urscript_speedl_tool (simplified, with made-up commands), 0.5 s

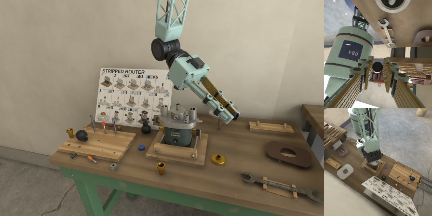R 196 296 524, 56 53 -64, 73 6 68, 25. Base. Camera 1276, -3 45 89, 100 6 0

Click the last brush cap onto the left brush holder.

speedl(in_tool([-0.005, -0.164, 0.027, -0.43, -0.24, -0.13]), a=5)
rq_move(233)
set_base([0.000, 0.000, 0.000])
